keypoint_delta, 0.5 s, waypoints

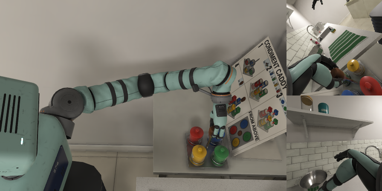R 70 527 -28, 74 51 44, 65 -37 -67, 81, tips 13 -10 103, 18 89 104, 3 89 105. L 231 720 426, 0 100 0, -8 0 100, 25, tips 13 -20 104, 19 -57 106, 5 -57 106. Base. Camera 874, -1 77 63, 100 2 0

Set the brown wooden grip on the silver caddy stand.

R500501500501499500501499500 L501501499497499505506499497t500502500i499498500m500498500 B500500499
